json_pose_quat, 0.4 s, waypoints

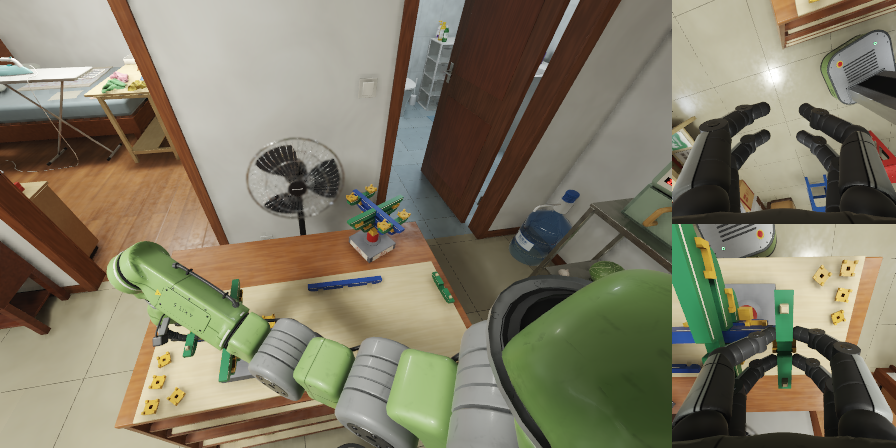R 516 164 1037, 0 1 -100, 26 97 1, 14, tips 18 -14 146, 18 16 146, -18 15 146, -18 -15 146. L 328 499 1045, 0 0 -100, -55 -84 0, 31, tips 18 24 146, 18 -23 146, -18 -24 147, -18 24 146. Base. Head -25 45. Camera 107 -32 1683, 64 -30 -70, -42 -91 0
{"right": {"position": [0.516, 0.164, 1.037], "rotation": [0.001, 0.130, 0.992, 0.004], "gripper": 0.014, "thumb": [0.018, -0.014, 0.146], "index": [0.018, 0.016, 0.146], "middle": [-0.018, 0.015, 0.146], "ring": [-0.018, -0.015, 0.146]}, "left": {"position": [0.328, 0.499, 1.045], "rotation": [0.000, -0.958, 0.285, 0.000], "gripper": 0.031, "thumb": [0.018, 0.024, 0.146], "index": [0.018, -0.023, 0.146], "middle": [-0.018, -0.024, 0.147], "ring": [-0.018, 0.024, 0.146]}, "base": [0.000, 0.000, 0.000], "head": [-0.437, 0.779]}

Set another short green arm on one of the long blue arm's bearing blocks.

{"right": {"gripper": 0.024, "thumb": [0.018, -0.019, 0.146], "index": [0.018, 0.021, 0.146], "middle": [-0.018, 0.021, 0.147], "ring": [-0.018, -0.020, 0.146]}, "left": {"rotation": [0.001, -0.958, 0.285, 0.000], "gripper": 0.032, "ring": [-0.018, 0.023, 0.146]}, "head": [-0.436, 0.779]}
